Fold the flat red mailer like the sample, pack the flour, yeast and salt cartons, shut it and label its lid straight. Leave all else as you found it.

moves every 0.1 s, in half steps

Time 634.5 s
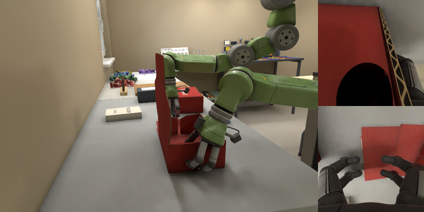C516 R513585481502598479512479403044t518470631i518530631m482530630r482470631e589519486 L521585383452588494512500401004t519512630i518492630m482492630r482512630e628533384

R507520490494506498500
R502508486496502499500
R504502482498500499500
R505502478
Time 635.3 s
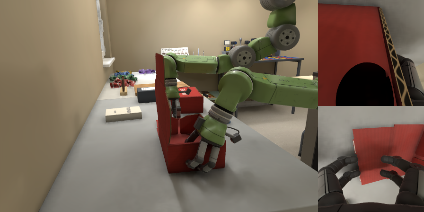C516 R514584478502597477509477403046t519465632i518527630m482527629r482467631e590520485 L521585383452588494512500401004t519513631i518493630m482492630r482513630e628533384

R506448468506500500500i500490496m500490497r500516494
R508448456511500499500t500508498i500496499m500496499r500512496
R509456444511500499500t500502500i500504502m500504501r500505499
R509466440509500499500
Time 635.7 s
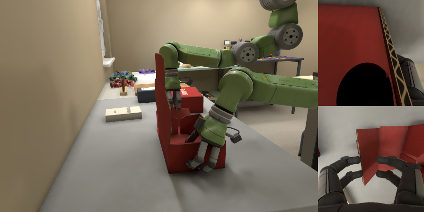C516 R515572472500599484509484402032t519472628i518520628m482520628r482474628e591516482 L521585382452588494512500401004t519513631i518493630m482492630r482513630e628533384

R509480446t500501501i500506502m500506502r500501501
R505490464t500500501i500504501m500504501r500500501
R502500501i500503501m500504501r500499501
R497510535i500503501m500503501
